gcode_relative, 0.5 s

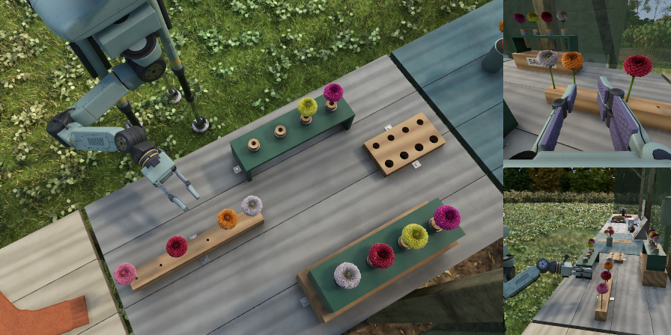R 771 -184 134, 99 10 -14, 10 -100 0, 34. Base. Camera 1174 -209 1212, -31 19 -93, 63 78 -5

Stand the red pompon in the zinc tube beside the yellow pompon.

G91 G1 X29.6 Y-94.7 Z-27.4
